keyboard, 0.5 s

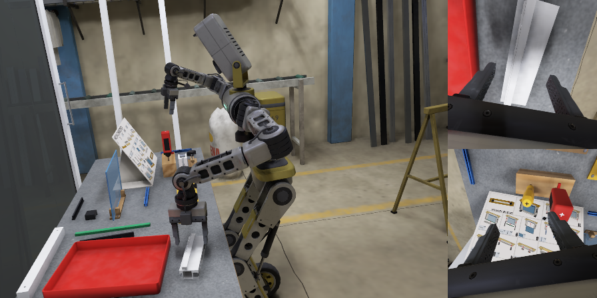R -316 373 1903, -22 97 11, 43 20 -88, 74. L -151 620 1025, 0 100 0, 100 0 -7, 78. Base. Camera 1436, -2 31 95, 100 8 0

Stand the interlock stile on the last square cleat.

L> d1 f43
